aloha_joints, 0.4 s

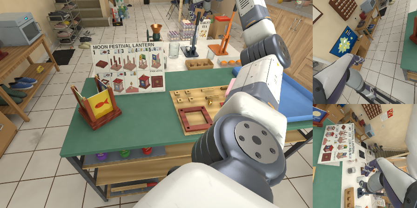R joints 104 90 -60 56 81 -80 -54, 396 -810 422, 16 -39 -91, 98 14 11, 19, tips 15 30 124, 23 64 125, 6 65 125, -10 40 66, -22 39 60. L joints 81 25 -68 101 50 -96 66, 593 52 274, 0 0 -100, -100 0 0, 96, tips 15 12 123, 21 -106 124, 4 -106 125, -13 -107 122, -28 -104 102. Torso joints 725. Base. Head -54 44. Camera 97 -67 621, 42 -58 -69, -81 -58 0
[1.421, 0.436, -1.191, 1.756, 0.872, -1.669, 1.144, 1.00, 0.015, 0.012, 0.123, 0.021, -0.106, 0.124, 0.004, -0.106, 0.125, -0.013, -0.107, 0.122, -0.028, -0.104, 0.102, 1.817, 1.575, -1.051, 0.973, 1.418, -1.395, -0.944, 0.20, 0.015, 0.030, 0.124, 0.023, 0.064, 0.125, 0.006, 0.065, 0.125, -0.010, 0.040, 0.066, -0.022, 0.039, 0.060, 0.725, 0.000, 0.000, 0.000, -0.947, 0.768]

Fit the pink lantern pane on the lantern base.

[1.418, 0.435, -1.189, 1.754, 0.869, -1.670, 1.142, 1.00, 0.015, 0.012, 0.123, 0.021, -0.106, 0.124, 0.004, -0.106, 0.125, -0.013, -0.107, 0.122, -0.028, -0.104, 0.102, 2.140, 1.864, -1.242, 0.987, 1.220, -1.360, -0.650, 0.21, 0.015, 0.030, 0.124, 0.023, 0.064, 0.125, 0.006, 0.064, 0.125, -0.010, 0.040, 0.066, -0.022, 0.039, 0.060, 0.726, 0.000, 0.000, 0.000, -0.947, 0.768]
